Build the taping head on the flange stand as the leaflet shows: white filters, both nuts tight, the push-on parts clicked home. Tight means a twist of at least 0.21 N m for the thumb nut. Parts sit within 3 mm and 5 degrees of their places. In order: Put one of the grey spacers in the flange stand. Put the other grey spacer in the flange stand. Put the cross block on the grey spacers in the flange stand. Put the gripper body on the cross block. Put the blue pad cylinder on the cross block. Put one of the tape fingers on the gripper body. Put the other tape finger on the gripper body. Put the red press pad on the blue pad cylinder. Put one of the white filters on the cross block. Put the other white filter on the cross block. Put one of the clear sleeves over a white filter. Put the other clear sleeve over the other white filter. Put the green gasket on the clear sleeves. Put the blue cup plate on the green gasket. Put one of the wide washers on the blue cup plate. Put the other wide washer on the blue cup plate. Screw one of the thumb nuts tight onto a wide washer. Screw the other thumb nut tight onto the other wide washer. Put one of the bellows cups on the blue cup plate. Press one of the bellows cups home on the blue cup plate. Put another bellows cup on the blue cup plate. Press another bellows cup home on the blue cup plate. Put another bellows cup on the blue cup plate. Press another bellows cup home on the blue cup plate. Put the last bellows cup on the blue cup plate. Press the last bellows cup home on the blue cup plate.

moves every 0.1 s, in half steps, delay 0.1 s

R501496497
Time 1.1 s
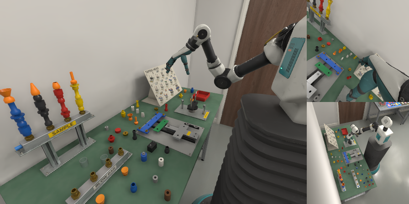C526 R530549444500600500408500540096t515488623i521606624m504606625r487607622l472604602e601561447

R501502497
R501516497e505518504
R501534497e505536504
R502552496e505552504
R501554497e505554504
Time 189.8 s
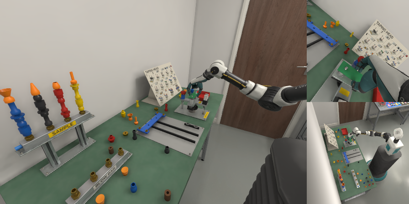C526 R564595466497600501414497552034t516522624i523571625m506571625r490542559l478540553e641573401

R499504497r500500499
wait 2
Rt500506499i499497500m500497500
R499496497t500502500i500499500m500499500
Rt500499500i500501500m500501500
R499490497t500497500i500503500m500503500
R499462495t500495500i500505500m500505500
R489434491t500492500i500508500m500508500r500498503l500500502
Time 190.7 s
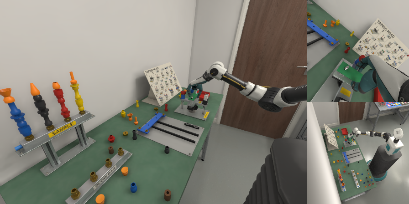C526 R564595466498600500414498552039t516520625i524573626m506573625r490542558l478541552e640573401

R458436476t500494500i500506500r500497504l501498505
R426458460
R404482447498500499500r500500502l500500503
R399496446r500500502l500500502
R399510446r500500502
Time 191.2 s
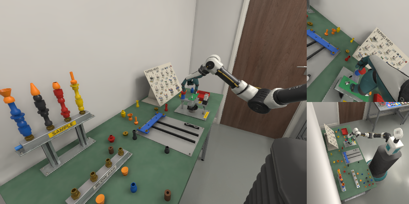C526 R549585458497600500415498552052t515513625i524580626m506580625r490540562l478540557e618577396

R404522447501502498500r500500502l501499502
R409532450r500500502
R409538450501500498500
R409540450r500501501
R407540449r500501501
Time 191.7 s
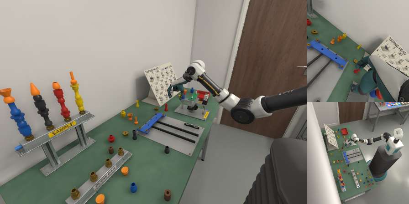C526 R525593446499600500415499552053t515513625i524580626m506581625r490539565l479539560e594580382

R409540450500502500500
R409540450
R413538450501500498500
R419536453
R429530459
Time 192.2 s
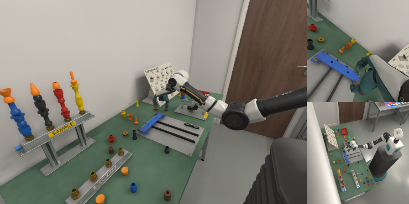C526 R503604434500600499415501553053t515513625i524580626m506581625r490540566l479539560e578576370

R443524467
R465512480
hold
hold
hold
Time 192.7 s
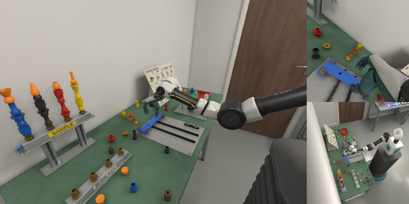C526 R492608429500600500415500553053t515513625i524580626m506581625r490540566l479539560e574573367

hold
hold
R502520497
R503544495
R505556496
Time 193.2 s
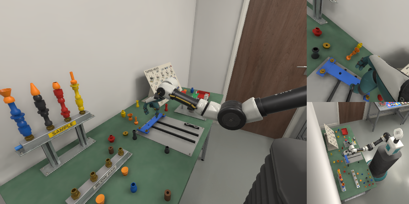C526 R493613428500600499415500553053t515513625i524580626m506581625r490540566l479539560e574574366

R502548497
R502538497
R502530497
R501514498
hold
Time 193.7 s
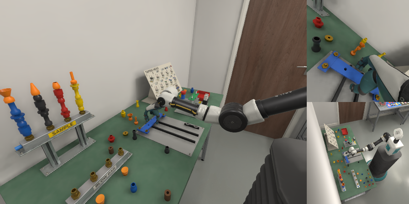C526 R493623428500600499415500553053t515513625i524580626m506581625r490540566l479539560e575575366

hold
hold
Rt500505500i500495500m500495500
hold
Rt499505500i500495500m500495500
Rt499504500i500494500m500495500
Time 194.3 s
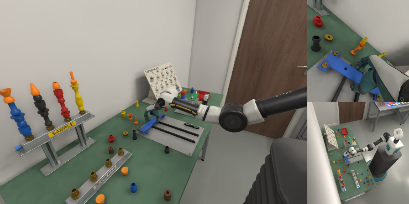C526 R493622428500600500415500553043t515517625i524575626m506576625r490540566l479539560e575575366

Rt500504500i500494500m500495500
Rt500504500i500494500m500495500
Rt500505500i500494500m500495500
Rt500501500i500498500m500499500
Rt501514497i499493498m500495498r500500499l500500499
Rt503528492i498487496m500489496r500500497l500500497
R502492497t504536487i498482494m500484493
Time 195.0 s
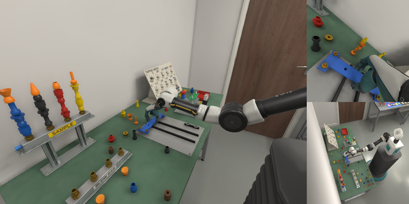C526 R493622428500600500415500553034t515521625i524569626m506570625r490540565l479539559e575575366

R505464499r500500497l501500497
R514430504t503535487i498480494m499483493r500500497l501501498
R536412518l501501498
R562414529r500500497l500500498
R579420539
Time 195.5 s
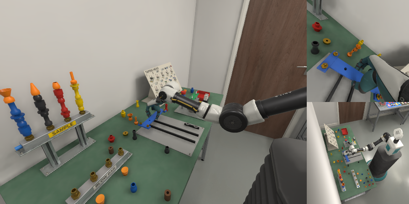C526 R497611431500600500415500553032t515523624i524569626m506570625r490540561l479540555e579577368

R584422542t504535487r500501497l500500498
R584426542498500499500
R585426540
R587430541t505535487r499501498l500501499
R591438543
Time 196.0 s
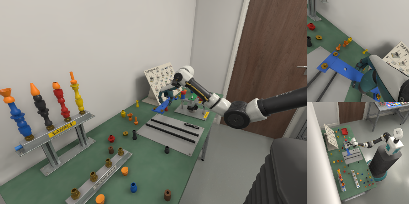C526 R518593441500600500415500553032t515523624i524569626m506570625r491541558l479540553e591579380

R595458548
R600474551m499483494r500501499l500501499
R604488551
R604492551
R599494548
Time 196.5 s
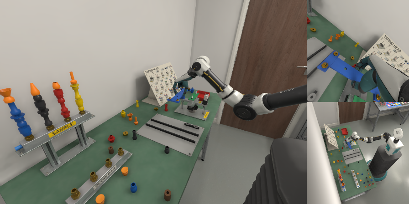C526 R543586454500600499415500553032t515523624i524569626m506569625r490542556l478542551e615578395

R594494545
R582494538
R567494532
R538494518
R516494505
